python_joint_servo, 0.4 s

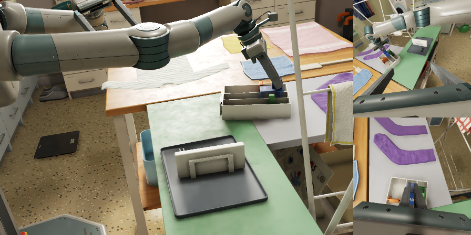R joints 85 18 -84 47 -120 75 61, 906 -267 94, 40 -23 -89, -49 -87 0, 11. L joints 67 26 -42 141 -109 89 28, 473 -21 289, 35 -70 -62, -92 -37 -10, 128. Torso joints 681. Camera 281 -1240 627, 24 84 -48, 94 -33 -11
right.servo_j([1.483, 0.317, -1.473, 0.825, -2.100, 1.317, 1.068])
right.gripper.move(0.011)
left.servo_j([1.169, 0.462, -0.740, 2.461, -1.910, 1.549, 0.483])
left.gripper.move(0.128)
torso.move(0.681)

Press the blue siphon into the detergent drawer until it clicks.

right.servo_j([1.469, 0.315, -1.476, 0.820, -2.106, 1.302, 1.071])
right.gripper.move(0.000)
